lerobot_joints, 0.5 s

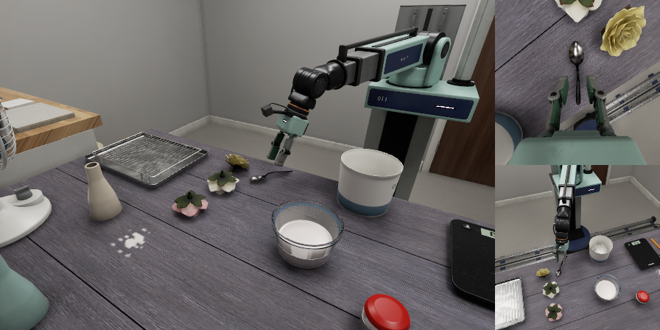R joints 21 85 78 35 -5 -61 13, 663 -257 61, 35 -23 -91, -54 -84 0, 32. Torso joints 624. Camera 1318 62 442, -74 -47 -49, -54 84 -1
{"j1.pos": 21.1, "j2.pos": 85.3, "j3.pos": 77.7, "j4.pos": 35.1, "j5.pos": -5.4, "j6.pos": -61.0, "j7.pos": 12.9, "grip.pos": 33, "t1.pos": 624.4}

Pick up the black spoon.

{"j1.pos": 23.8, "j2.pos": 82.8, "j3.pos": 77.3, "j4.pos": 34.9, "j5.pos": 3.2, "j6.pos": -57.1, "j7.pos": 9.1, "grip.pos": 33, "t1.pos": 624.4}
